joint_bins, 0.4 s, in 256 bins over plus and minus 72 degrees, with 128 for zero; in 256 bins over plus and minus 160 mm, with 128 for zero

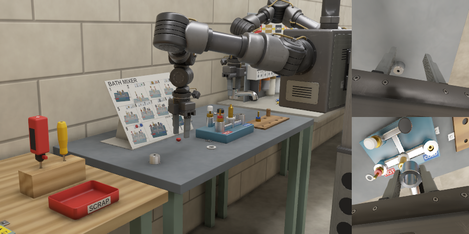R joints 119 2 -114 102 -62 24 14, 474 -25 1015, 0 0 -100, -7 -100 0, 38. L joints 115 59 -128 127 -70 1 -127, 401 391 921, 1 0 -100, -98 19 -1, 56. Torso joints 727. Base. Camera -585 1430 1304, 68 -70 -22, -72 -70 1

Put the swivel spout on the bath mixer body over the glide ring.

127 122 125 125 133 127 116 67 128 128 128 128 128 128 128 130 128 128 128 128
